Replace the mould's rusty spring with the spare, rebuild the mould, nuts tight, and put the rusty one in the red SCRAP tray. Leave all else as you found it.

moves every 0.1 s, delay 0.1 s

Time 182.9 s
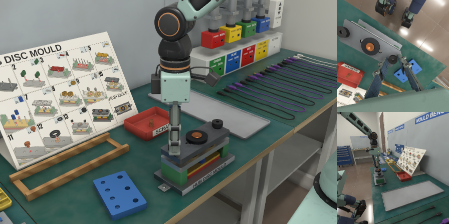C528 R504607423500600500504500400035e570487393

R500500500500444500500
R500500499500443500500
R500500500500444500500
R500500501500444500500
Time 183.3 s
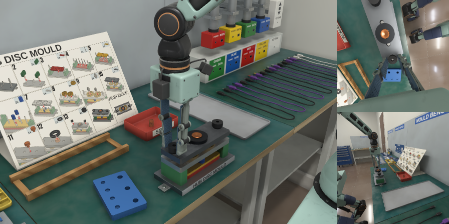C528 R504608423500600500583500444035e570487394

R500500500500443501500
R500500500500443501500
R500500500500444500500
R500500500500444500500
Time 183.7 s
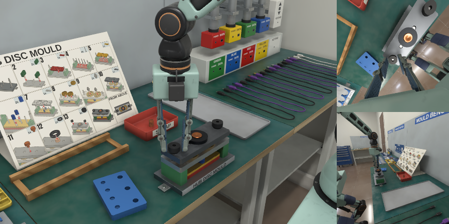C528 R504607423500600500599500516035e571487395

R500500500500444500500
R500500500500444500500
R500500500500444500500
R500500500500443500500
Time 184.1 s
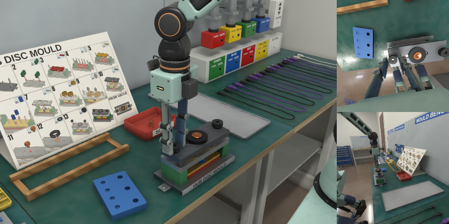C528 R504608423500600500545500589035e571487397

R500500500500443500500
R500500500500444500500
R500500500500443500500e504501507
R500500500499443500500
